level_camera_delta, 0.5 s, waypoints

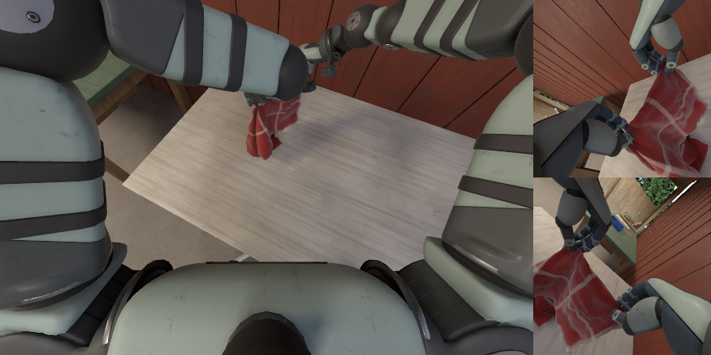R 83 387 485, -11 99 3, -77 -11 63, 0, tips 14 37 101, 18 49 104, 3 48 104, -11 45 103. L -20 387 406, 0 99 14, 38 13 -92, 0, tips 15 -37 102, 18 -48 105, 3 -47 105, -10 -43 102. Base. Head 0 64. Camera 1400, 0 90 44, 100 0 0

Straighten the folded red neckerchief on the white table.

R507475494503526501500t500507497i500493497m500497499r500501500 L490475521502526501500t500490496i499509497m500503498r500500500 B500500500 E500499
